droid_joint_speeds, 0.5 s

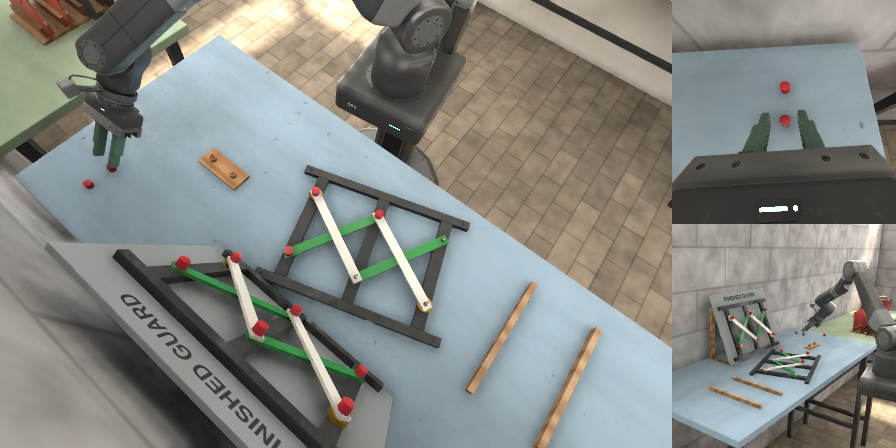R joints 37 55 65 44 31 115, 649 -409 892, 66 -6 -75, -9 -100 0, 36. Torso joints 456. Camera 794 208 1564, -37 -17 -91, -52 85 5

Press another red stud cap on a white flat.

[-0.01, 0.08, -0.02, 0.06, -0.07, -0.06, 0.67, 0.000]
